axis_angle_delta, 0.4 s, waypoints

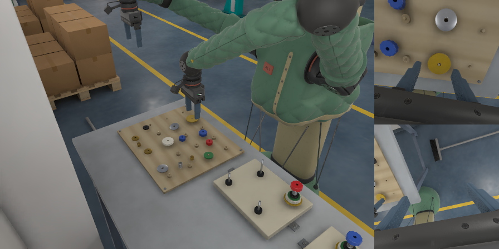R 645 -370 1090, 0 0 -100, 0 -100 0, 110. L 561 -36 876, 0 1 -100, -5 -100 -1, 59. Camera 1049 764 1497, -40 -70 -59, -86 52 -3

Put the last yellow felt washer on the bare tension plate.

right position: 0.0 0.1 0.0; rotation: -0.95 0.31 -0.03 0.3
left position: 0.0 -0.8 -0.1; rotation: -0.15 -0.08 0.99 2.7
